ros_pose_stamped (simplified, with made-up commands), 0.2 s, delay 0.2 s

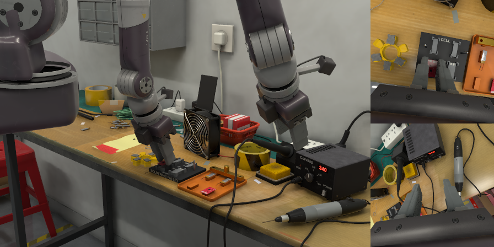R 518 -260 176, 50 26 -82, -1 -95 -31, 44. L 392 52 43, 39 15 -91, 34 -94 -1, 19. Base. Camera -43 -890 451, 44 85 -30, 89 -46 0
right_pose: {position: {x: 0.5177, y: -0.2595, z: 0.1762}, orientation: {x: -0.954, y: 0.045, z: -0.256, w: 0.150}}
right_gripper: {position: 0.0440}
left_pose: {position: {x: 0.3919, y: 0.0520, z: 0.0426}, orientation: {x: -0.962, y: -0.169, z: -0.209, w: 0.041}}
left_gripper: {position: 0.0193}
base: {forward: 0.0000, left: 0.0000, turn_left: 0.000}

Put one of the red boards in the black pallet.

right_pose: {position: {x: 0.5179, y: -0.2596, z: 0.1761}, orientation: {x: -0.954, y: 0.045, z: -0.256, w: 0.150}}
left_pose: {position: {x: 0.3946, y: 0.0510, z: 0.0345}, orientation: {x: -0.962, y: -0.173, z: -0.208, w: 0.043}}
left_gripper: {position: 0.0168}
base: {forward: -0.0001, left: -0.0001, turn_left: 0.000}
